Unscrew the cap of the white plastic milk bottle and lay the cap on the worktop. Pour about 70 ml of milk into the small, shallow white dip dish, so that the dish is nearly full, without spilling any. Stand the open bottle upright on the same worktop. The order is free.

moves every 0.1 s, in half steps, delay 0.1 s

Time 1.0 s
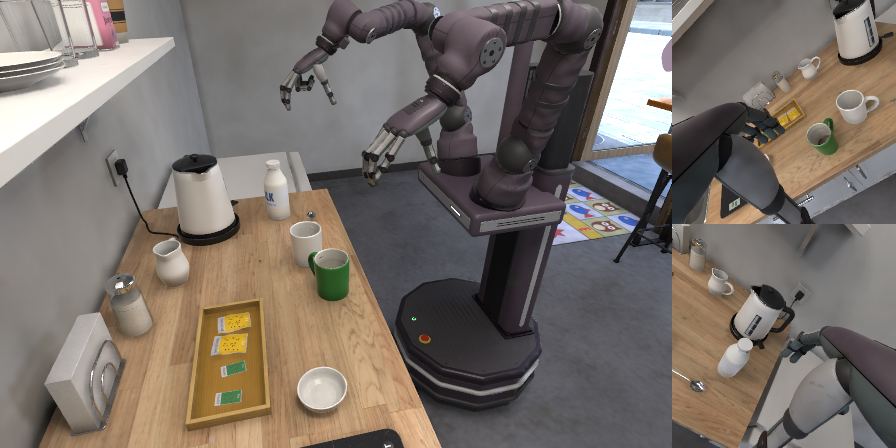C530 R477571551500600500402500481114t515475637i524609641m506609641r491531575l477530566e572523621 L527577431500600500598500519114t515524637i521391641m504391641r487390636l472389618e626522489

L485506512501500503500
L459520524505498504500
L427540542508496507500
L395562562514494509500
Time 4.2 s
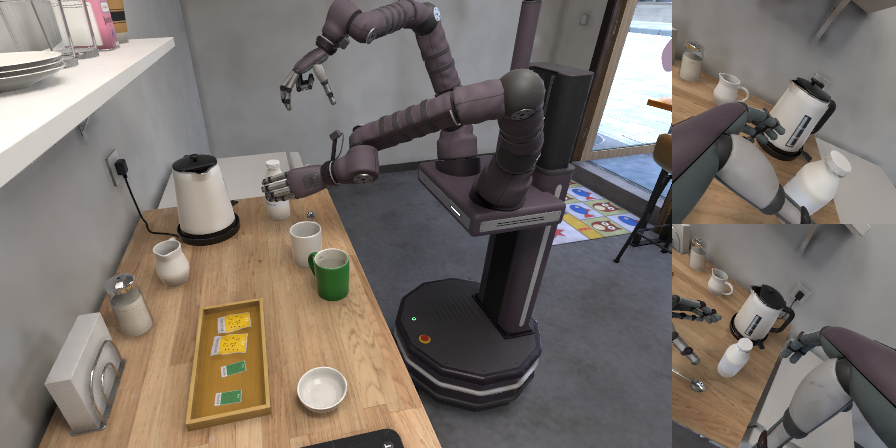C530 R477571551500600500402500481114t515477638i524607641m506607641r491532570l478532563e572523621 L460612507453542578586500552114t515523638i521394641m504393640r488393636l472391619e590549461

Rt500513501i500489500m500488500 L459564579t500493501i500505500m500505500r500505500l500507501
Rt500513500i500488500m500488500 L459566579t500493501i500505500m500505500r500505500
Rt500512500i500488500m500488500 L461560571t500494500i500505500m500505500r500505500
Rt500510500i500488500m500488500 L470550559t500495500i500505500m500505500r500505500l500504500
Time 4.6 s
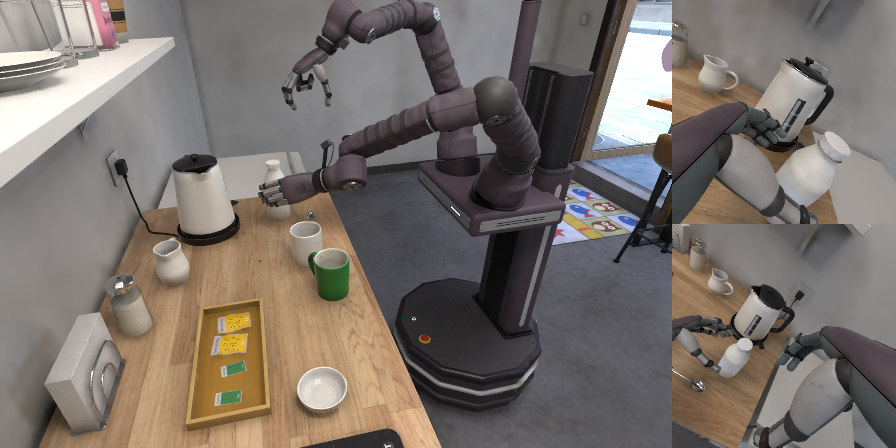C530 R477571551500600500402500481080t515495640i524590641m506590641r491532570l478532563e572523621 L453622518453542578586500551100t515514640i521400641m504400640r488399636l472399621e579552466

R504498501t500508500i500493500 L477538547t500495500i500505500m500505500r500505500l500504500
Rt500512500i499495499m500495499r500500498l500500498 L486524531t500494500i500505500m500505500r500505500l500504500
Rt500502500i500496500m500496500r500500499l500499500 Lt500495500i500505500m500505500r500505500l500504500
Rt499500500i500496500m500496500 Lt500495500i500505500m500505500r500505500l500504500
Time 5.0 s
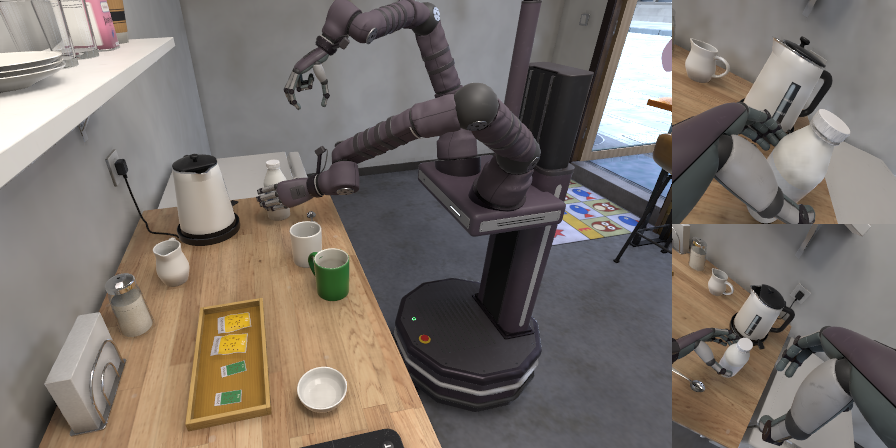C530 R477571551500600500402500481057t515508640i523580640m506580640r491532569l478532562e572523621 L449628525453542578586500551087t515508640i521406641m504406640r488405636l472404621e571556469

Rt500499500r500500501l500500501 Lt500495500i500505500m500505500r500505500l500504500
Rt500506499i500496499m500496499l500501499 Lt500495500i500505500m500505500r500505500l500504500
Rt501523497i499488498m500489497r500500497l500501497 Lt500495500i500505500m500505500r500505500l500504500
Rt500504500i500497500m500498500r499500500l500500499 Lt500496500i500505500m500505500r500505500l500504500
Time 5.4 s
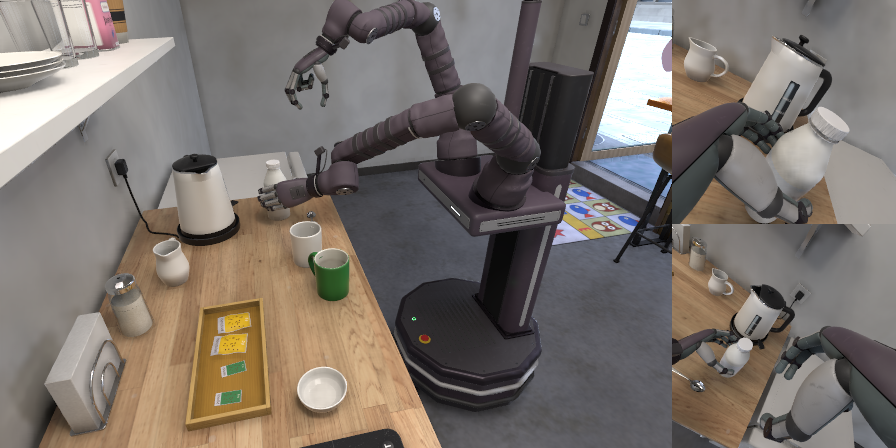C530 R477571551500600500402500481050t515510639i524575640m506575640r491532570l478532562e572523621 L449628525453542578586500552074t515502640i521413641m504412640r488412636l472409621e570556470

Rt500494500i500504501m500504501r500500501l500499501 Lt500496500i500505500m500505500r500505500l500504500
Li500505500m500505500r500505500l500504500
Rt500493500l500500501 L501498503t500497500i500505500m500505500r500505500l500504500
Lt500494500m500502499r500504500l500505500
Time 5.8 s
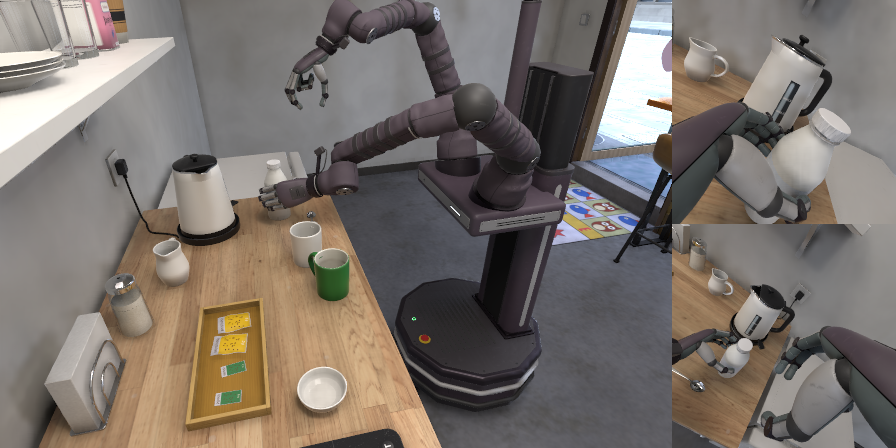C530 R477571551500600500402500481052t515509639i523576641m506576640r491532570l478531562e572523621 L449628525453542578586500552066t515498640i521417641m504417641r488418636l472415621e570556470

Lt501475498i500512498m500506498r500503500
Lt502457493i499521495m500510497
L502498501t503454491i499524494m500512497
Lt503455490i499527494m500516497r500507499l500503500
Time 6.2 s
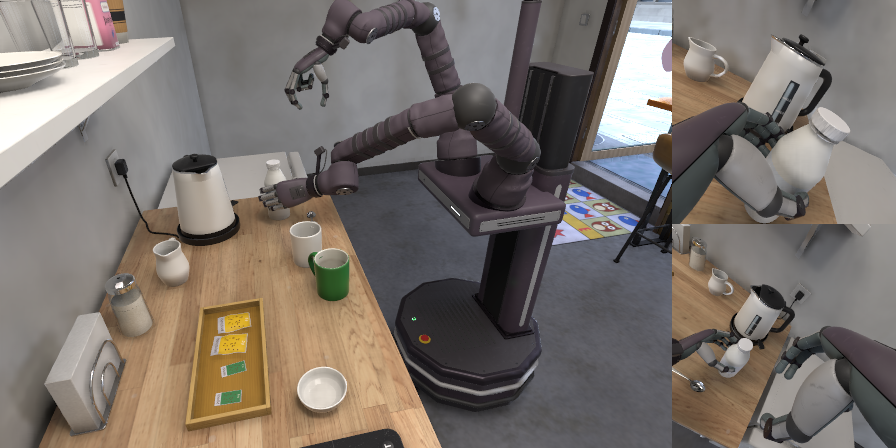C530 R477571551500600500402500481054t515508639i523576641m506576640r491532570l478532562e572523621 L449628526453542578586500552057t515491640i521419640m504418640r488421636l472419621e570556470

L502496501i499528493m500517496r500508498l500504500
L506484506i499528493m500517496r500508498l500504500
L512472515t502460489r500507499
L525466537
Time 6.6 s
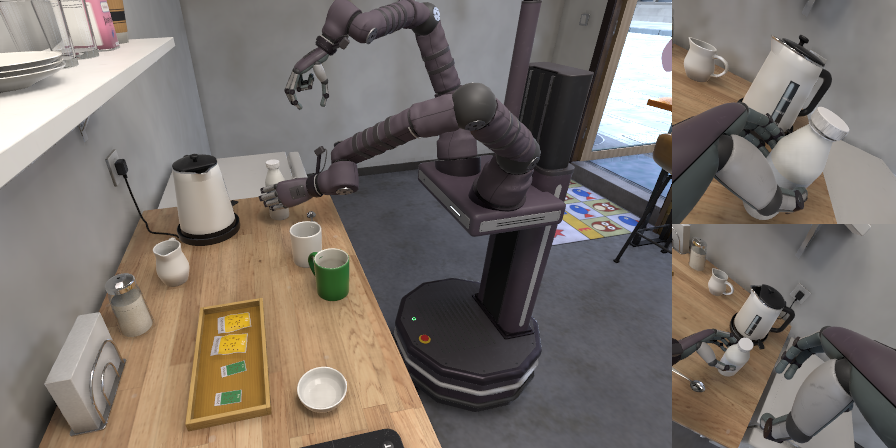C530 R477571551500600500402500481054t515508639i523576641m506576640r491532570l478532562e572523621 L450627526453542578586500552052t516489640i520423640m504422640r487425635l472423621e571555471

R501500503 L539468557
R488512498500502500500 L549478571
R474526490500506500500 L552488574m501513497r501507499e506462541
R453544483500508500500 L544502565
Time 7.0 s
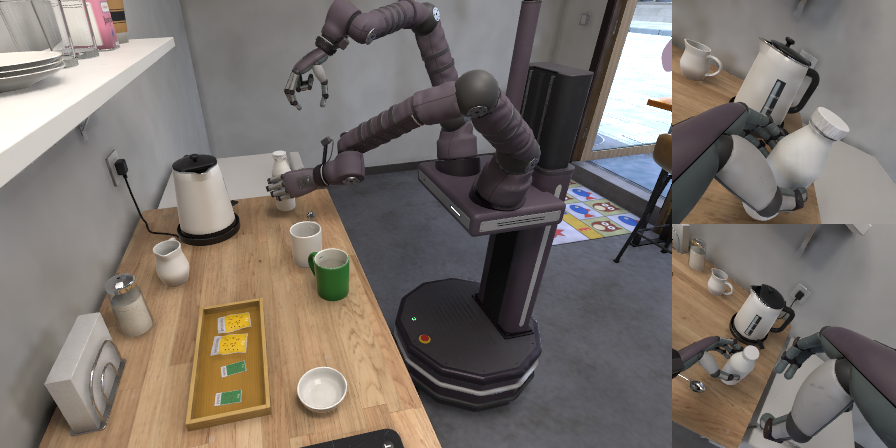C530 R476572550500600500402500481054t515508639i523576641m506576640r491532570l478532562e572523621 L455624534453542578586500552052t516489640i520423640m503422640r487425635l472423621e572550474

R439558476499512502500 L538516554
R433568473499512502500 L527522537
R437576475499510502500 L519524524
R452576480 L510518512
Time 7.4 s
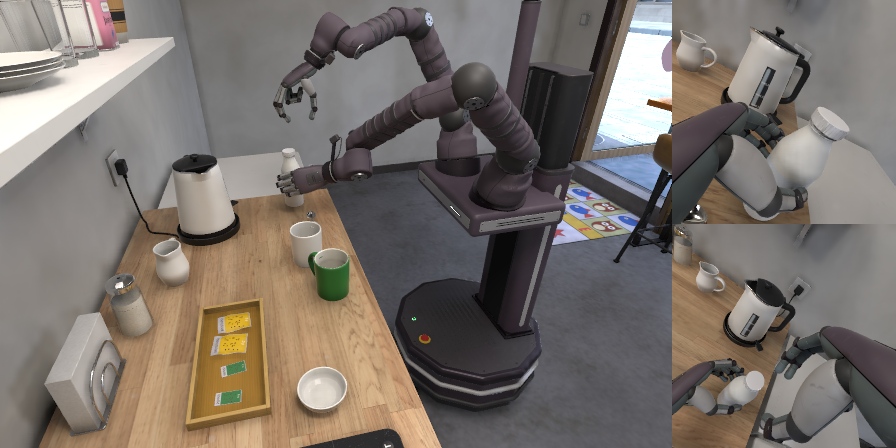C530 R467581547500600500401500487054t515508639i523577641m506577640r491532570l478532562e565526615 L460626542453542578586500552052t516489640i520423640m504422640r487425636l472423621e572548479

R466572488500504500500 L506514506
R479562492 L503510503
R487550495
R492534497 L502506501t501459488i500524494
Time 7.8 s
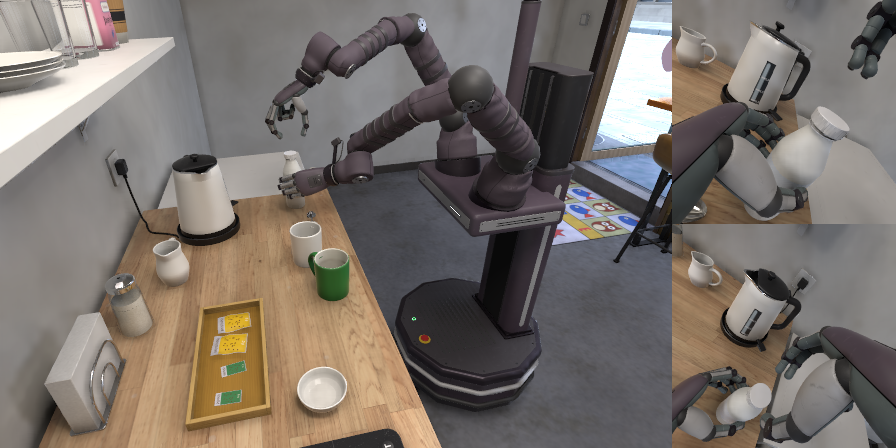C530 R461593544500600500401500489054t515508639i523577641m506577640r491532570l478532562e559530609 L461628543453542578586500552051t517489640i520423640m504422640r488426636l472423621e570549478

hold
R500506500
hold
hold
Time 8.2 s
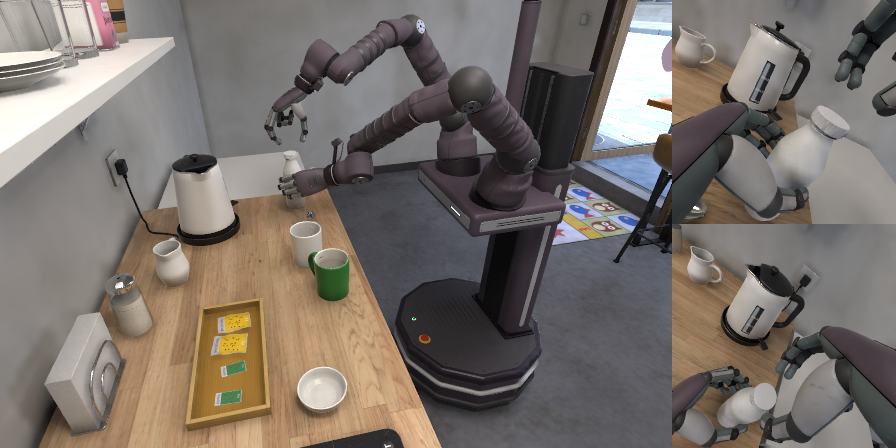C530 R460595544500600500401500489054t515508639i523577641m506577640r491532570l478532562e558530609 L461628543453542578586500552051t517489640i521423640m504422640r488426636l472423621e570549478

L503504499
Lt499459488
hold
R504496501
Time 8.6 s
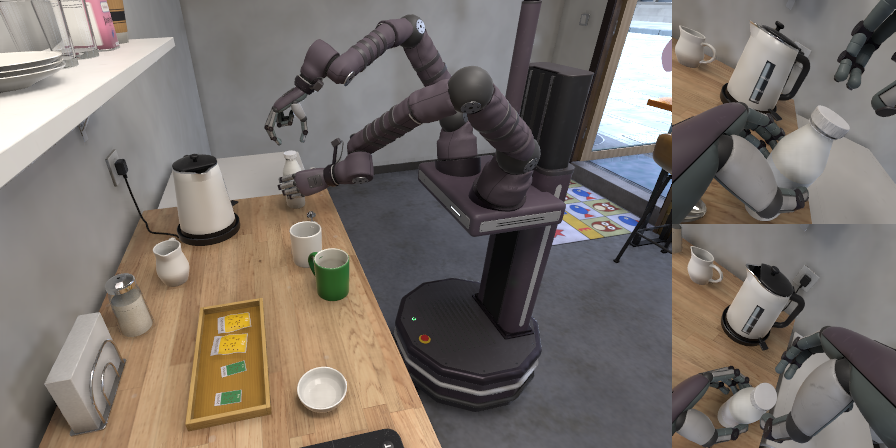C530 R460595544500600500401500489054t515508639i523577641m506577640r491532570l478532562e558531609 L461628543453542578586500552051t517489640i521423640m504422640r488426636l472423621e570549478

hold
hold
Lt498459489
hold
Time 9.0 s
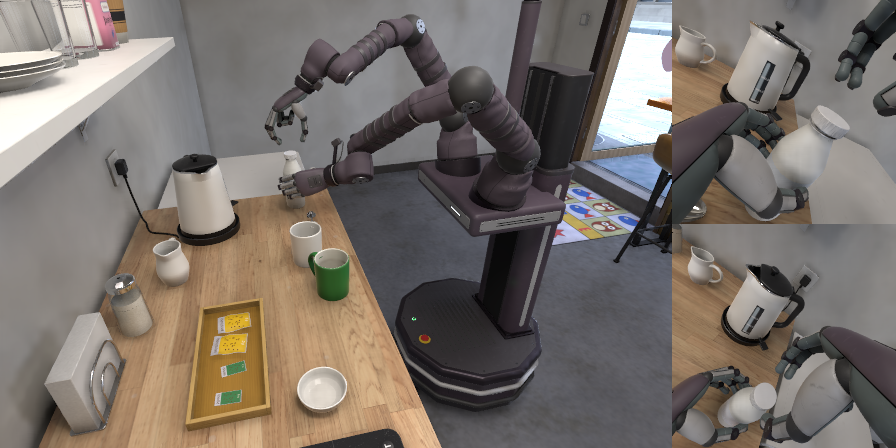C530 R461595544500600500401500489054t515508639i523577641m506577640r491532570l478532562e558530609 L461628543453542578586500552052t517489640i521423640m504422640r488426636l472423621e570549478

hold
R501502503499516502500
R501506503499534502500 L503506499
R502514501500560500500
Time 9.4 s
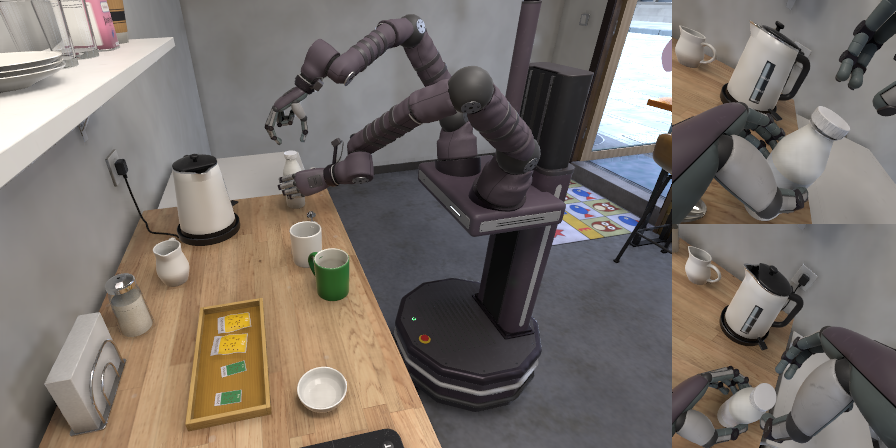C530 R460595544500600500400500493054t515508639i523577641m506577640r491532570l478532562e558530609 L461628543453542578586500552052t517489640i521423640m504422640r488426636l472423621e570549478

R502518501500582500500
R500520500500596500500 L503508499
R499522502500604500500
R499522502502606501500 Lt497458488i499523494
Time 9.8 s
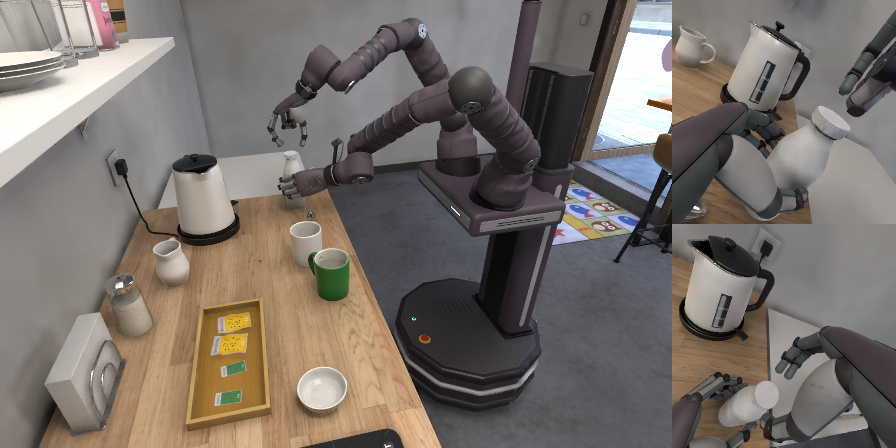C530 R460598544500600499406501534054t515508639i523577641m506577640r491532570l478532562e557532600 L461628543453542578586500552052t517489640i521423640m504422640r488426636l472423621e570549478

R501524503502606501500
R502524501502606501500
R502524501502604501500
R502522501500596500500
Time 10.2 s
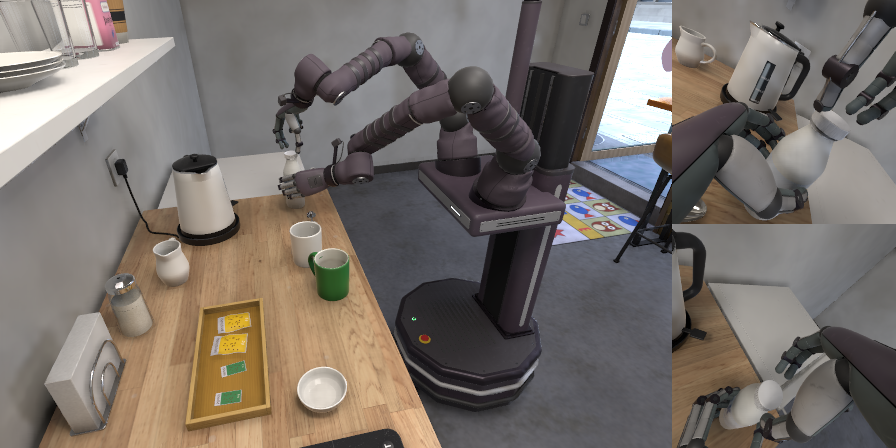C530 R460602544500600499440500580054t515508639i523577641m506577640r491532570l478532562e553541585 L461628543453542578586501552052t516489640i521423640m504422640r488426636l472423621e570549478

R504520501501582498500
R503514503501556498500
hold
hold
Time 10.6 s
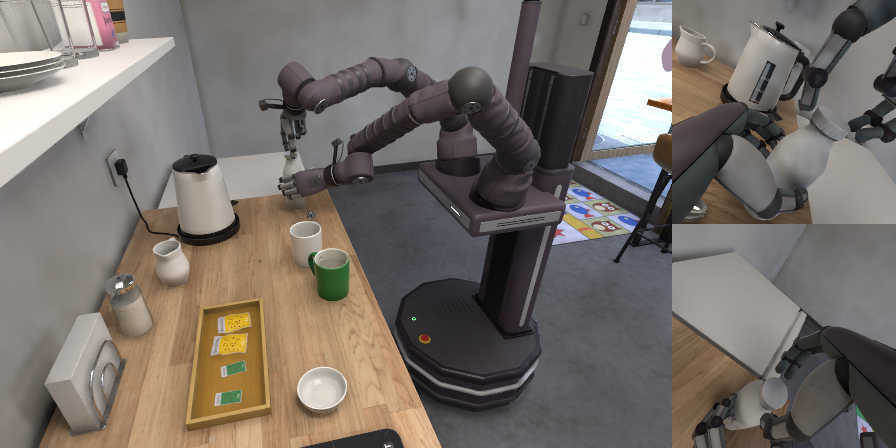C530 R460605544500600500477500597054t515508639i523577641m506577640r491532570l478532562e546557572 L461628543453542578586501552052t516489640i521423640m505422640r488426636l472423621e570549478

R503500503500504500500
hold
hold
R499502504t500504500i500495500m500496500
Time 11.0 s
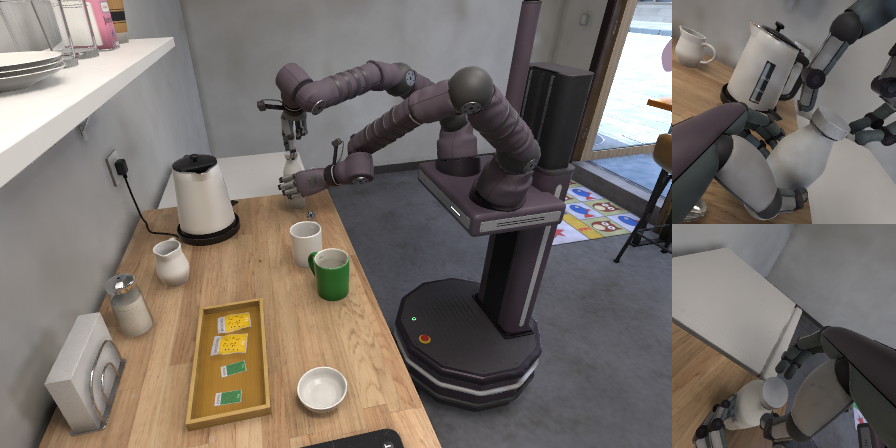C530 R460605544500600500481500598054t515508639i523577641m506577640r491532570l478532562e545560570 L461628543453542578586501552052t516489640i521423640m504422640r488426636l472423621e570549478

R499504504
Ri500495500m500496500
R499500502t500502500i500495500m500496500
Ri500495500m500496500
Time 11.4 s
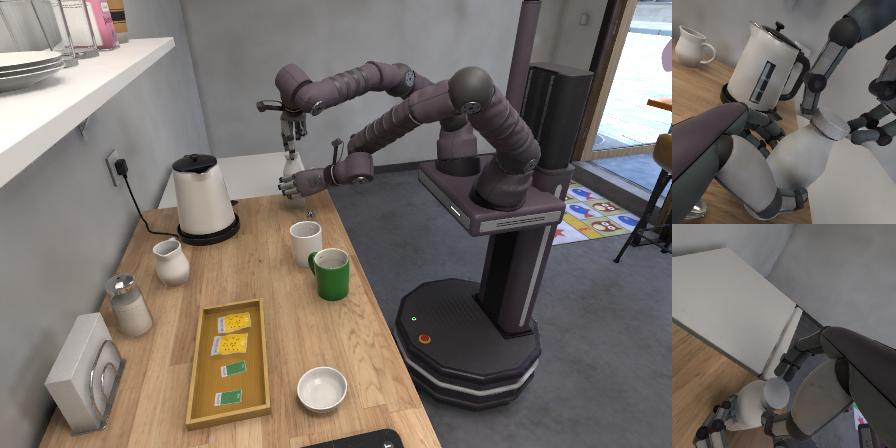C530 R460606544500600500481500598044t515512639i523570641m506572640r491532570l478532562e544561570 L461628543453542578586501552052t516489640i521423640m504422640r488426636l472423621e570549478

Rt500502500i500495500m500496500
Rt500502500i500495500m500496500
Rt500504500i500495500m500496500
Rt500504500i501500500m500496500
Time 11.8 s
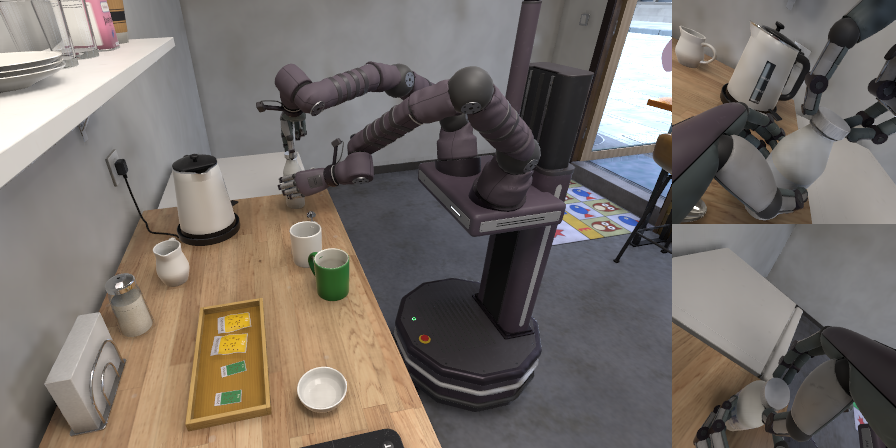C530 R459606544500600500481500598038t515514639i524566641m506567640r491532570l478532562e544561570 L461628543453542578586501552051t516489640i521423640m504422640r488426636l472423621e570549478

Rt500505500m500496500
Rt500501500i500498499m501500500
Rt501518497i498488497m500492497r500500498l500500499
Rt502535490i497479493m500483492r500500496l500500497
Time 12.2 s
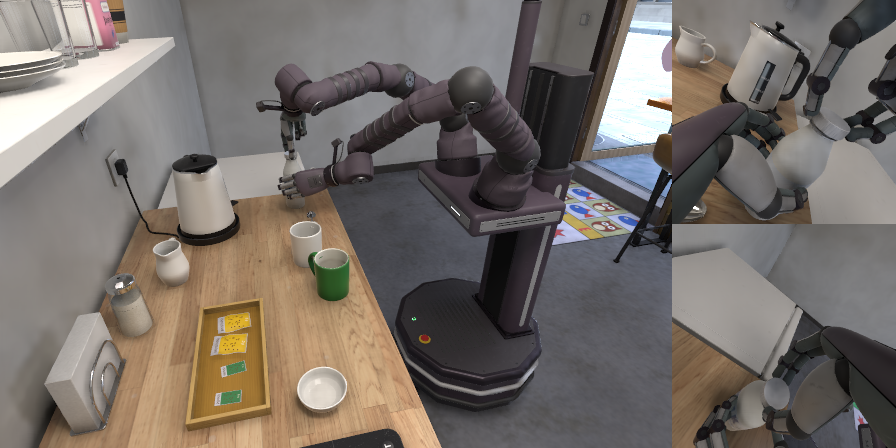C530 R459606544500600500480500598035t516515640i524565641m506566641r491532570l478532562e544561570 L461628543453542578586501552051t516489640i521423640m504422640r488426636l472423621e570549478

R501500503501498498500t504547483i496474490m499477489
R501498503500482500500r500500496l500500497
R501498503500462500500t505547482i495473489m499476489r500501496l500501497e518440538
R501498503500446500500l500501497 Lt496459489
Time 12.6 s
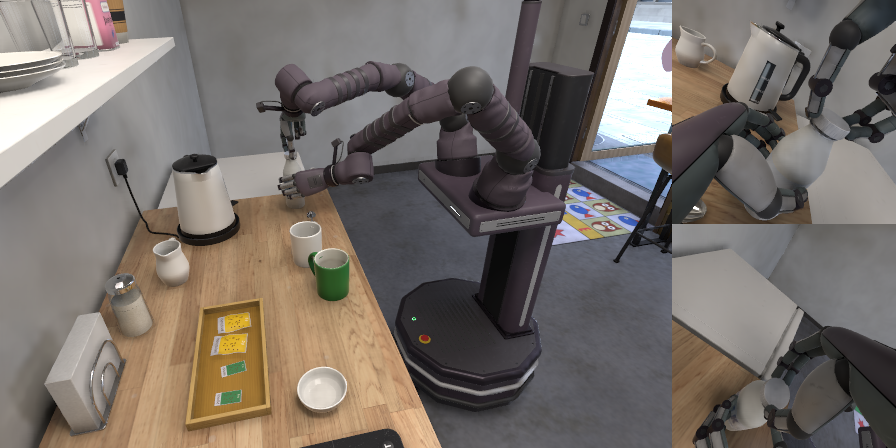C530 R459606544500600500476500597031t515518639i525563641m506564640r491532565l478532559e544561570 L460628543453542578586500552051t516489640i521423640m504422640r488426636l472423621e570549478

R503498503500438500500m499477489r500501497l500501497
R501500503500436500500t501547481r500501497l500501497
R502498501500438500500
R502498501499454502500t495547482m501480490r500501497l499501497
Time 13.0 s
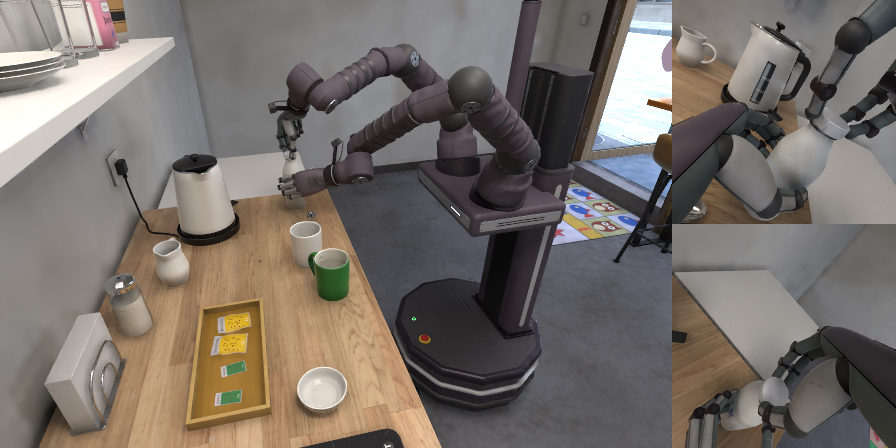C530 R459606545501600501444500583029t525518639i523564641m504561639r491534561l478533555e550546581 L460628543452542577585500552051t516489640i521423640m504422640r488426636l472423621e570549478

R503498499497472501500
R503498499497486501500t489546482r499501498l499501498
hold
Rt487547481m501483491r500502499l500502499
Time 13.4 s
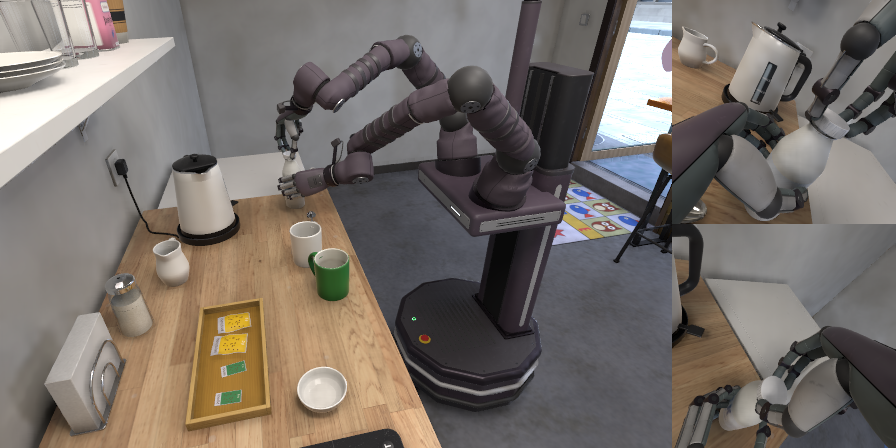C530 R459606545500600501435500576028t527518639i523564641m504560639r491535558l477534552e551543583 L460628543452542577585500553051t516489640i521423640m504422640r488426636l472423621e570549479

hold
R501496498498494499500t486547481l500501500
R500496500498474499500
R501496498498456499500t485547481
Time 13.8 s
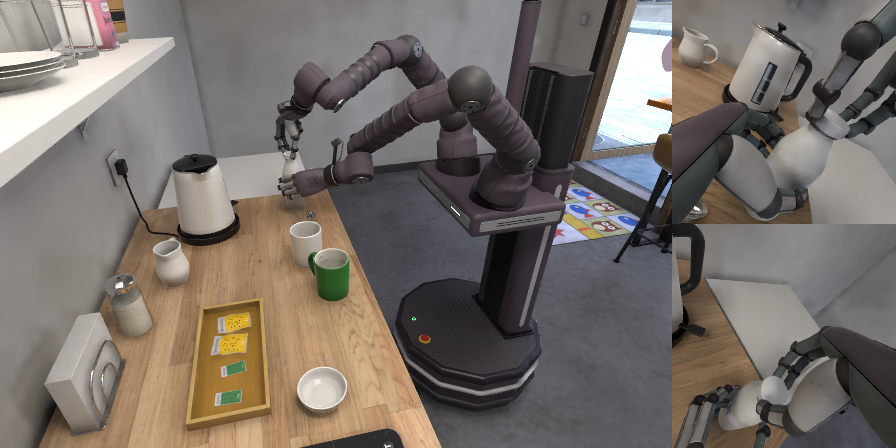C530 R459606545500600501434499576028t526518639i523564641m504560639r491537557l477536552e552543584 L460628543452542577585500553051t517489640i521423640m504422640r488426635l472423621e570549479

R500496500497456501500
Lt495459488i499523495r501506499
hold
hold
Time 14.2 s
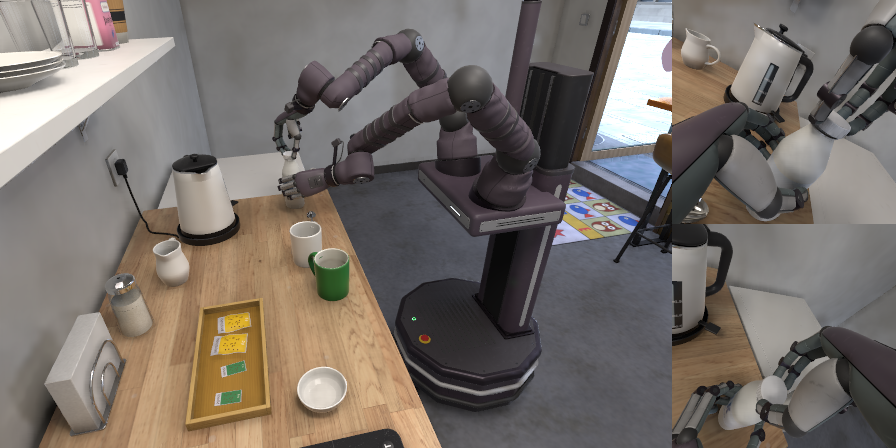C530 R459606544500600501422499563028t527519639i523564641m504560639r491537557l477536552e553539588 L460628542451542576584501554051t517489640i520424639m504423640r488428635l472423621e570549479

hold
R502498501498494499500
Lt494458488i500522495r500504500
hold
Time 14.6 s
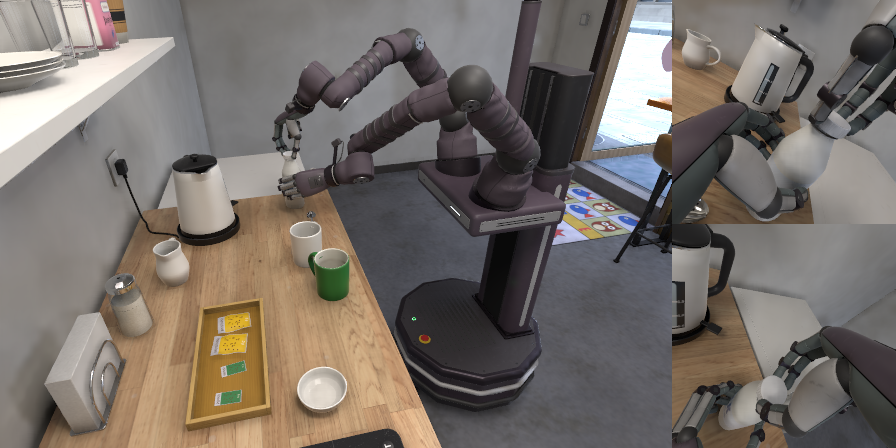C530 R459606544500600501422499562028t527519639i523565641m504560639r491537557l477536552e554539588 L460628542451542576584501554051t517489640i520424639m504423639r488428635l472423621e570549479

R503498499498490499500
R501498498498470499500
R501498498498446499500 Lm501511498r501503500
R500498500496426499500
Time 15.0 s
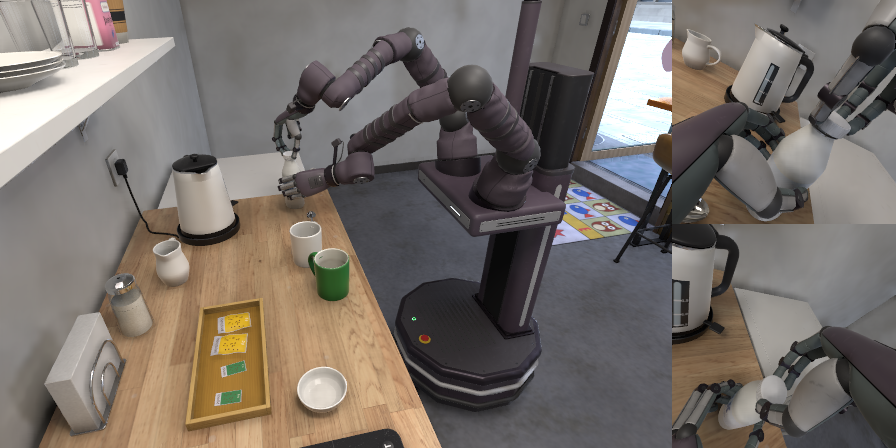C530 R459606544500600501418499557028t528519639i523565641m504559639r491537557l477536552e554538589 L460628542450542576584501554051t517489640i521424639m504423639r488428635l472423621e570549479

R502498501496418499500
R503498499496414499500m502485493
R503496497497416501500
R503496497497434501500
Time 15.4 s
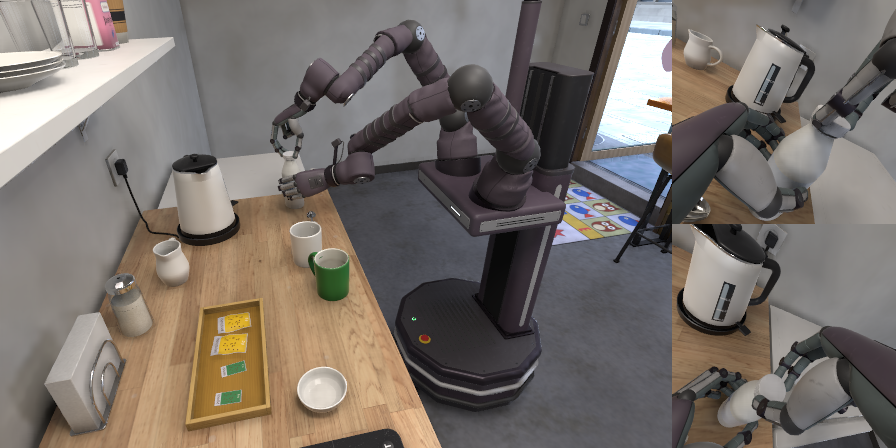C530 R459606545500600501402500521026t532520639i522565641m505557639r491537557l477536552e556534599 L460629542450542576584501555050t516489640i521423639m505423639r488427635l472423621e570549479

R504498495
Rt496545482i496475490m499477489 Lt496460488r500506498
hold
Rt512542485i496480491m498474488
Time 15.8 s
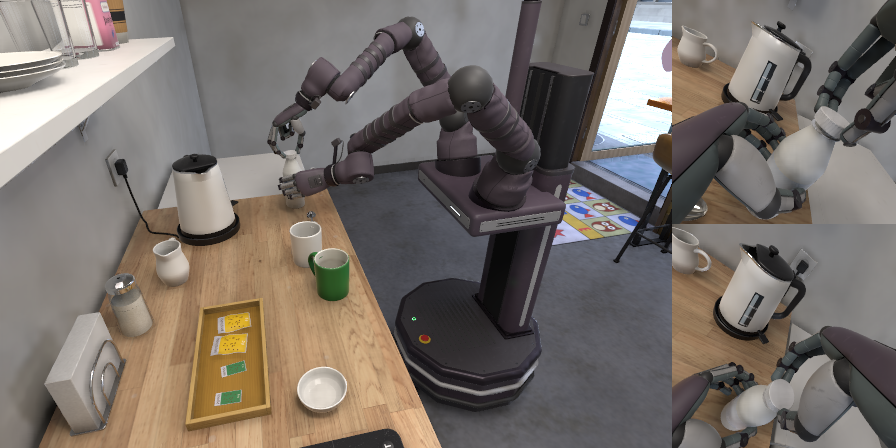C530 R459606543499600500400499498026t496522637i524560640m507566641r491537557l477536552e557532605 L461628543453542577585500552051t514489640i521423640m505423640r488427635l472423621e570549479

Rt517541486i496481492
R502496507501500496500t519539488i496483493m498477490 Lt498459488i499522495
R502496507501490496500t521534490i497486494m496480491
R500496506501478498500t522532492i497487495m496481492
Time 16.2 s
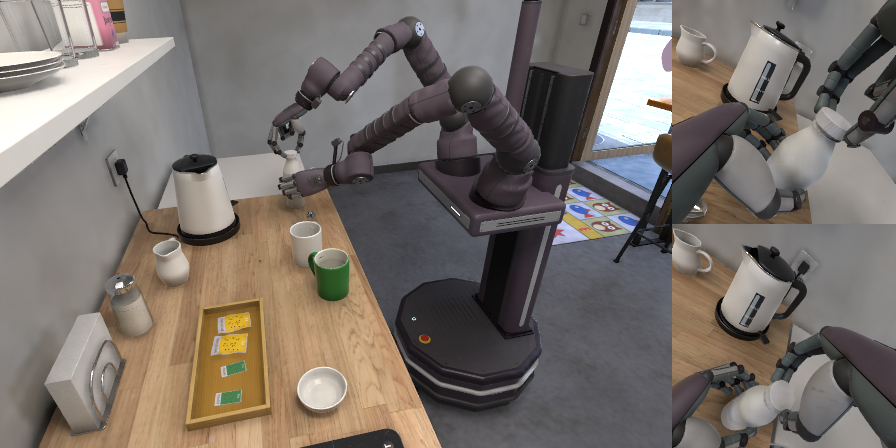C530 R459606543499600500400499497026t496521637i524558640m509565641r491537557l477536552e557532605 L461628543453542578586500552051t513489640i522424640m505423640r488426635l472423621e570549478

R501496504501460498500t520531492i497488495
R501496503501446498500t516530492i497487495m499482492
R503496503501426498500t512529492m500484493
R504496501499408497500t509529492m500485494e459526570 Lt499460489m499512497r500506499
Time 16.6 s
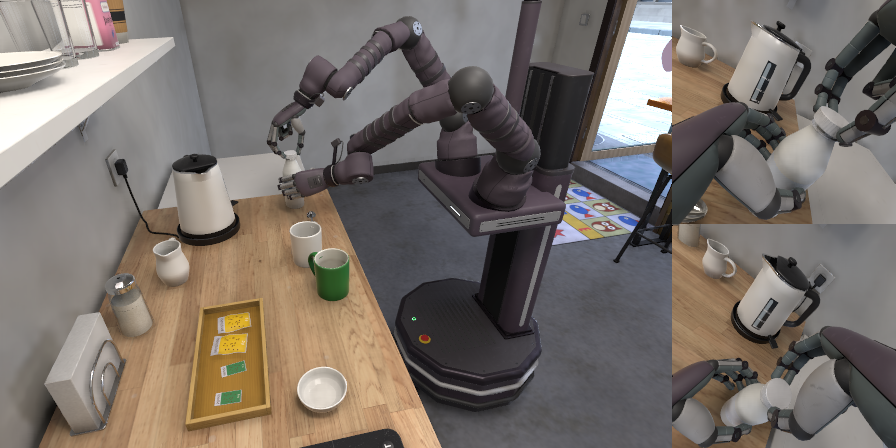C530 R459606544500600500403500476030t511518639i525563641m506564640r491537557l477536552e556532609 L460628543453542578586500552051t514488639i522423640m505422640r488426635l472423621e570549478

R503496499498396499500t506528493m500486495
R503496499498388499500i496485495m500487495
R503498499498384499500t503527493
R504496499498378499500 Lt500460488
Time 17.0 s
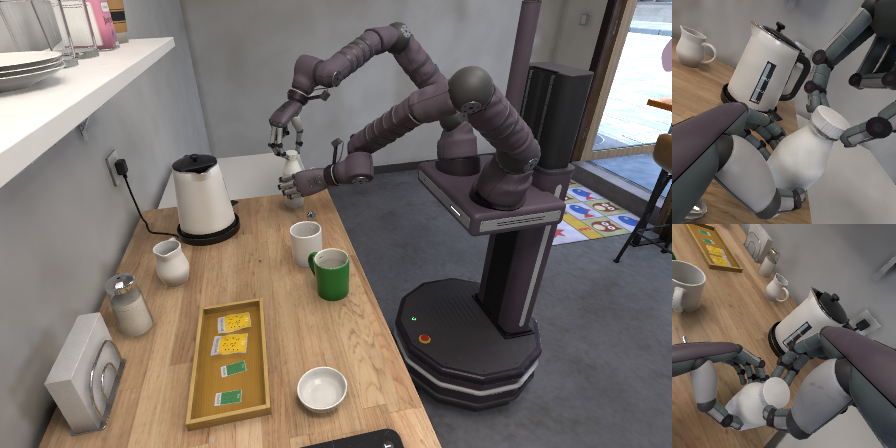C530 R459606543500600501435501424031t516517640i525563641m506563640r491537557l477536552e546539622 L460628543453542578586500552051t514488640i522423640m505422640r488426635l472423621e570549478

R504496501498370499500m500488496
R504496501498366499500
R504494501496366501500
R504496501496376499500
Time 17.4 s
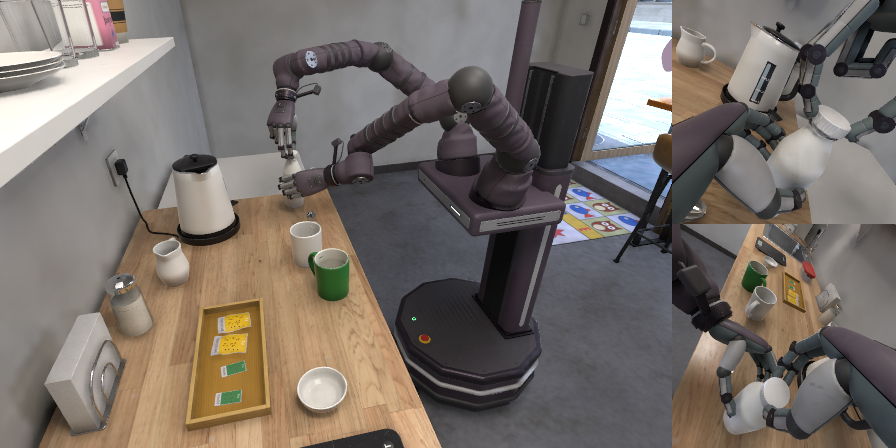C530 R459605543500600501499501400031t516517640i524564641m506563640r491537557l477536552e532556621 L460628543453542578586501552051t514488639i522423640m505422640r488427635l472423621e570549478

R506496502498396499500e448600375
R508498503498432499500 Lt501460488i498523494
R508498503501464498500
hold
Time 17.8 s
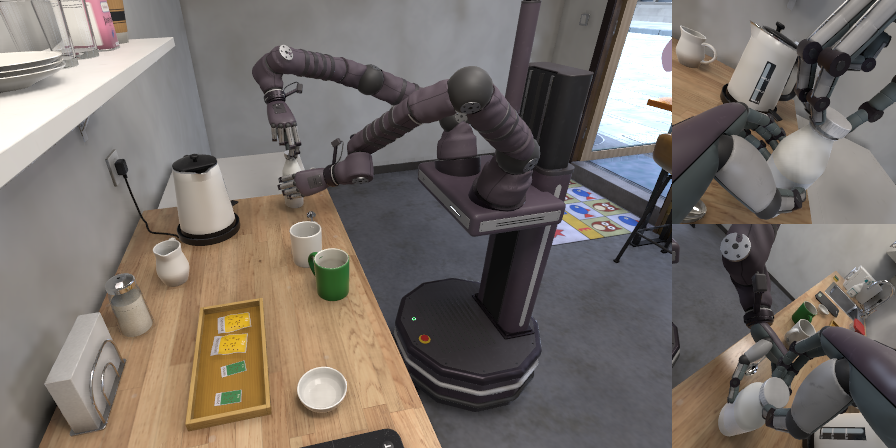C530 R459605544500600499541499409031t517517640i524564641m506563641r491537557l477536552e526567609 L460628543453542578586501552051t514488639i522423640m505422640r488427635l472423621e570549478

hold
hold
Rt500526494
hold
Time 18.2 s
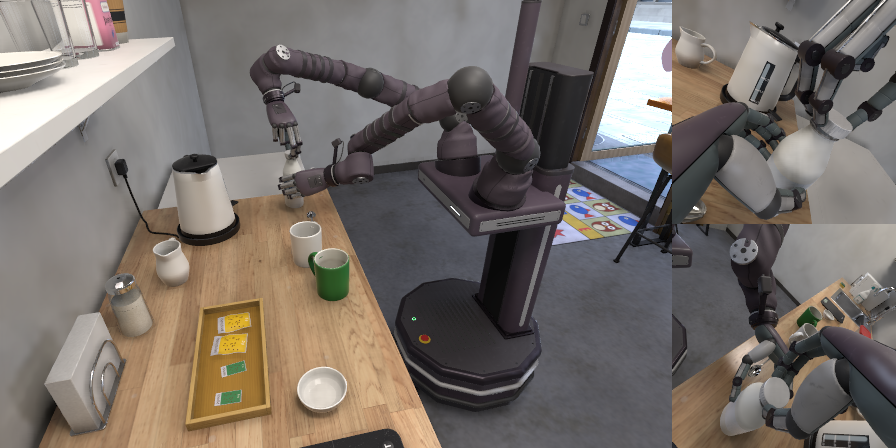C530 R459605544501600500544499410031t517517640i524564641m506563641r491537557l477536552e525569605 L461628543453542578586501552051t514488639i521423640m505422640r488427635l472423621e570549478

Rt500518497i499490497m500492497 L503508499
Rt501504499i500498499m500498499
Rt501499500i500502500m500502500 Lt502460488
Rt501497500i499504500m500504500
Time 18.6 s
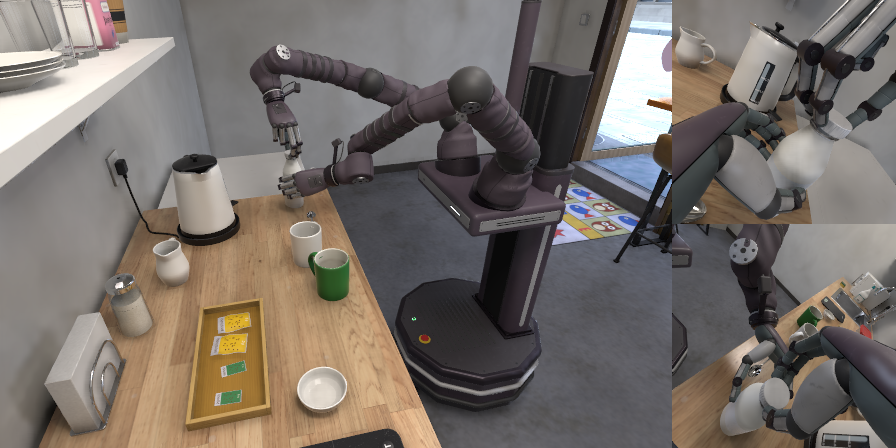C530 R460605544501600500544500410033t516516640i525564641m506563641r491537557l477536552e525569605 L461628543453542578586501552051t514488639i521423640m505422640r488427635l472423621e570549478

Rt501495500i499508500m500507500r500499501l500499501
Rt500492500i500510500m500512500r500498506l500498505
Ri500507500m500508500r500496508l501496507
Rt499498500r500496508l501497507
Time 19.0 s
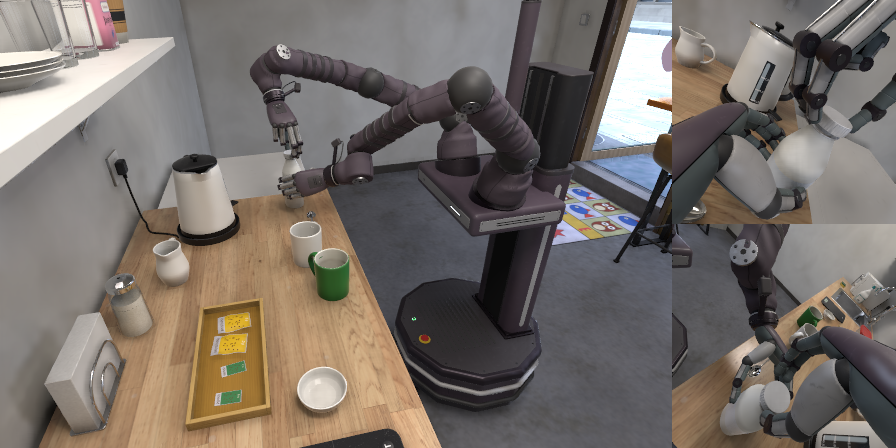C530 R460605544501600500544500410050t517509640i524573641m506574641r491535561l477534555e525569605 L460628543453542578586501552050t515488639i521423640m505422641r488427635l472423621e570549478

R502498501499506502500t499502500r500498506l500499505
R502498501499524502500m500499500r500500504l500500504
R502498501499550502500r500500503
R502498501500584500500e541422604
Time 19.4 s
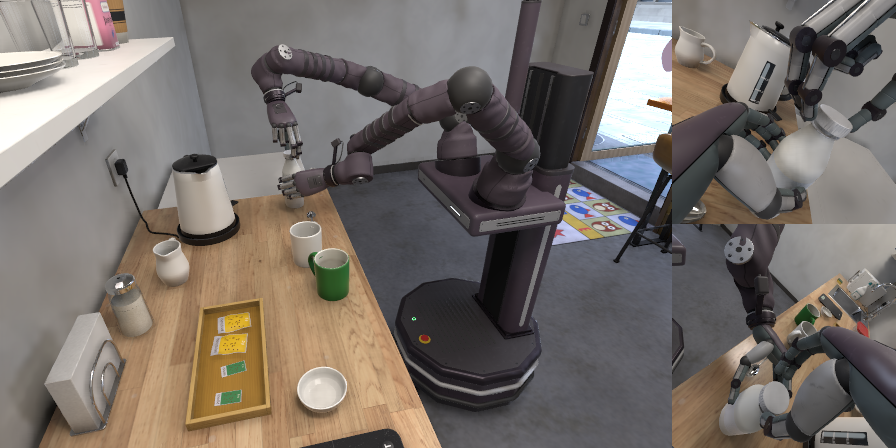C530 R459605543500600500535500406050t516509640i524575641m506575641r491532569l478532562e526566611 L460628543453542578586501552050t515488639i521423640m505422640r488427635l472423621e570549478

R504500501500610500500
R503502503498628499500
R502504505498634499500
R500502506497632501500
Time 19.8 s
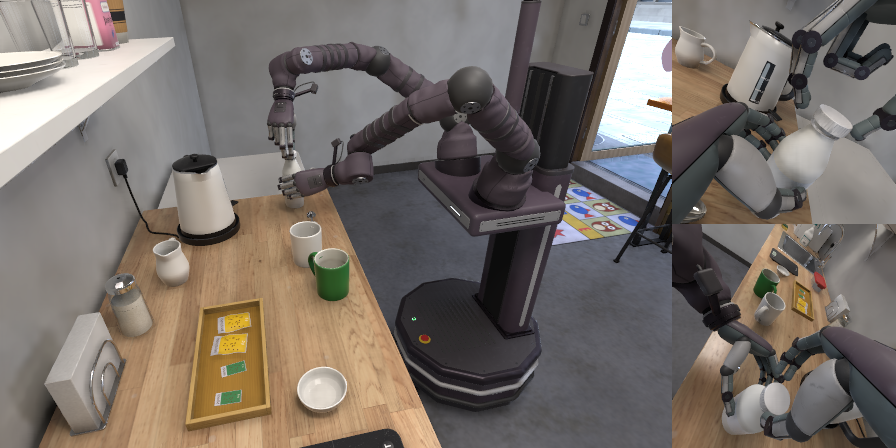C530 R460605543500600502483502401050t515509640i524575641m506574641r491532570l478532563e533554622 L460628543453542578586501552050t515488639i521423640m505422641r488427635l472423621e570549478

R500500506497626501500 Lt502460488m499513496
R501496504497622503500
R501494504499618504500
R499494502499618504500
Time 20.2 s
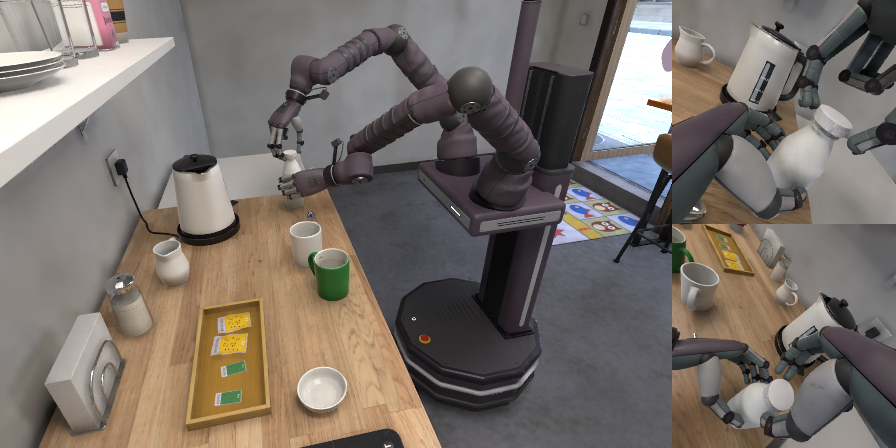C530 R460606544502600501425502434050t515509640i524575641m506574641r491532570l478532563e548538620 L460628543453542578586501551050t515488639i521423640m504422640r488427635l472423621e570550478

R499494502501622504500
R499492502501628504500e529490404
R499492502502634505500
R499492502502638505500
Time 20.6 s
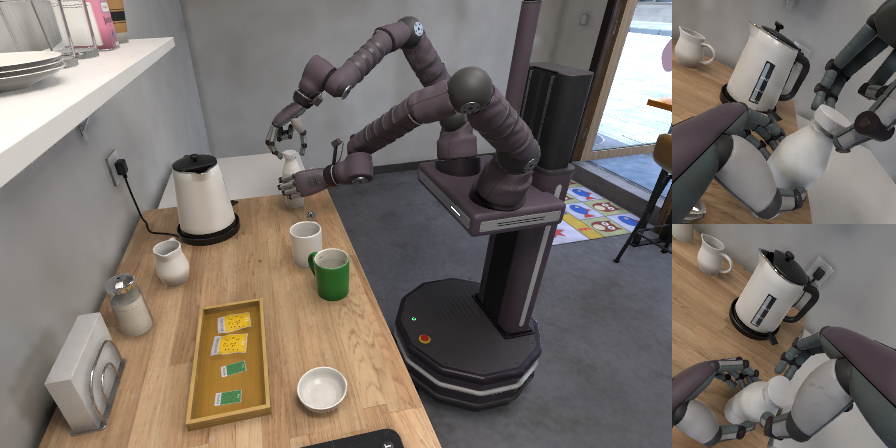C530 R460606544503600500400502493050t515509640i524575641m506574641r491532570l478532563e556532607 L460628543453542578586501551050t515488639i521423640m504422640r488427635l472423621e570550478

R499494502503638503500
R502494501503638503500
R504494501504638501500
R506496500504632501500
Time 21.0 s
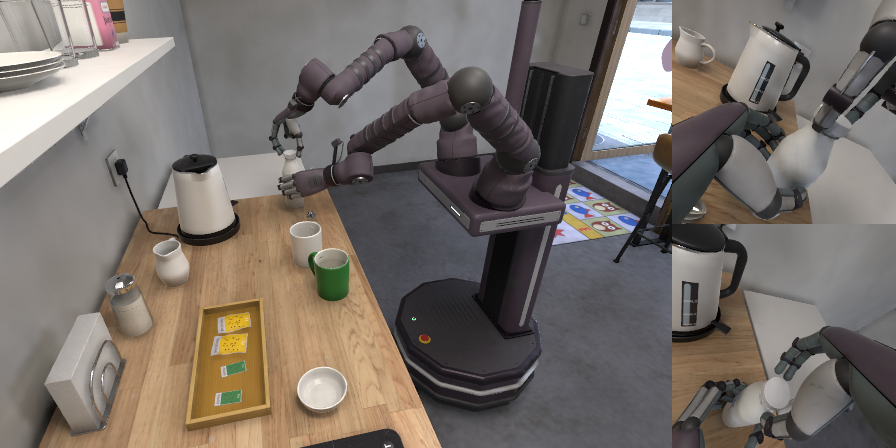C530 R459605545501600499421502562050t515509640i524575641m506574641r491532570l478532563e555537590 L460628543453542578586501552050t515488639i521423640m504422640r488427635l472423621e570550478

R507498498504616501500
R510498497503596499500
R509500499503564499500
hold
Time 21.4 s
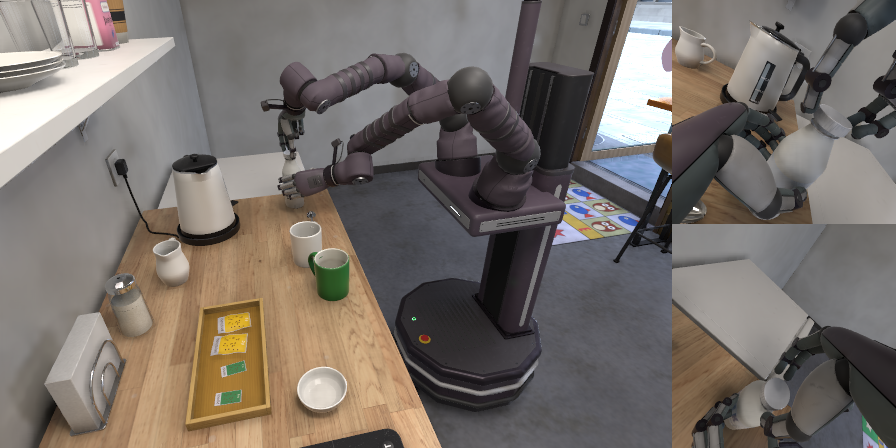C530 R459605544500600499471500596050t515509640i524575641m506574641r491532570l478532563e547554573 L460628543453542578586501552050t515488639i521423640m504422640r488427635l472423621e570549478

hold
hold
R503498503
hold
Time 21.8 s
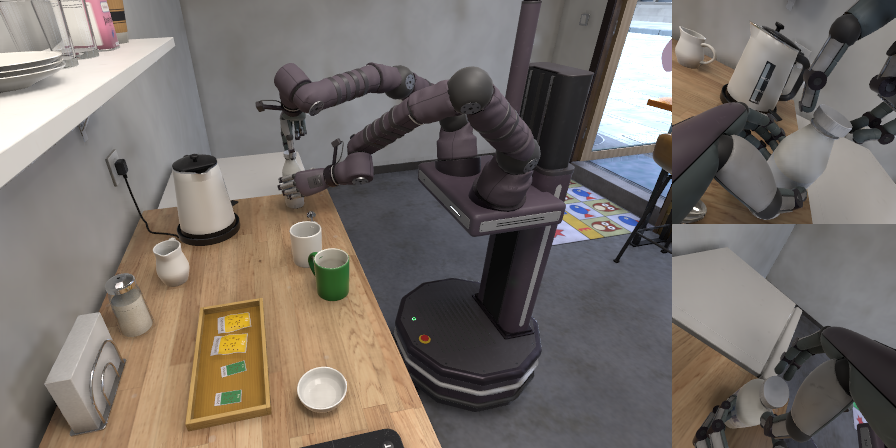C530 R459605544500600500481500598050t515509640i524575641m506574641r491532570l478532563e544562569 L460628543453542578586501552050t515488639i521423640m504422640r488427635l472423621e570549478

hold
hold
hold
R502500505
hold
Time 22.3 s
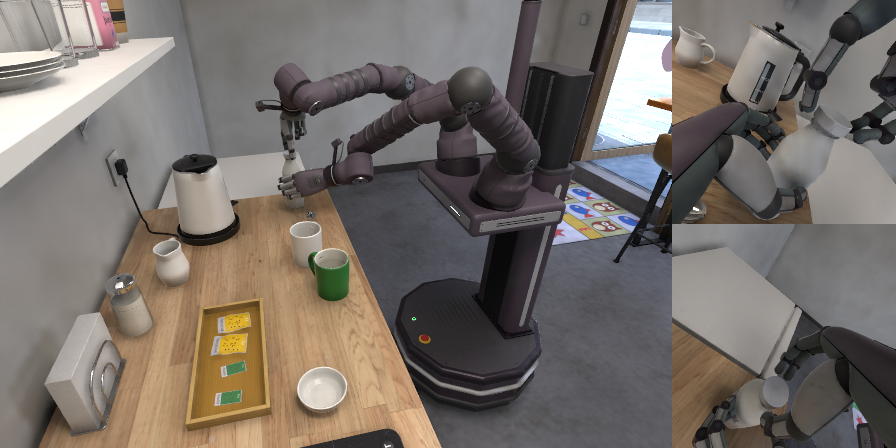C530 R459605544500600500481500598050t515509640i524575641m506574641r491532570l478532563e544562569 L460628543453542578586501552050t515488639i521423640m504422640r488427635l472423621e570550478

hold
R503498503
hold
hold
